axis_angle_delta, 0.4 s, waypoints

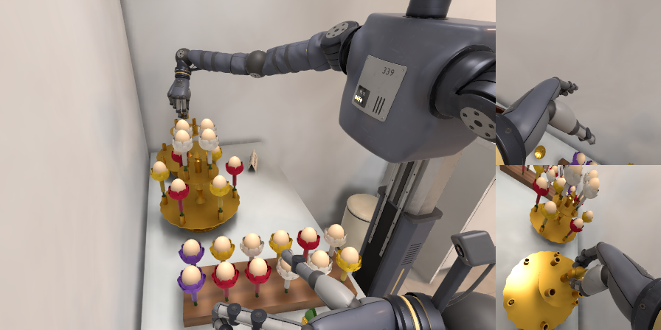R 505 -578 259, 0 1 -100, 37 93 1, 20, tips 15 28 124, 24 64 125, 6 63 126, -10 43 56, -22 42 51. L 479 323 407, 54 -83 -16, -84 -53 -10, 96, tips 15 12 123, 21 -106 124, 4 -106 125, -13 -107 122, -28 -104 102. Base. Camera 554 507 691, -24 -81 -53, -96 26 3

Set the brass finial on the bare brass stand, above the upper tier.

right position: 0.2 -0.1 -0.4; rotation: -0.84 -0.13 0.52 0.3; gripper: 0.6; thumb: 0.1 1.5 -0.4; index: -0.1 -0.7 -0.2; middle: 0.0 -0.7 -0.3; ring: 0.0 0.0 0.0; little: 0.0 -0.1 0.1
left position: 0.0 0.0 0.0
base: 0.0 0.0 0.0
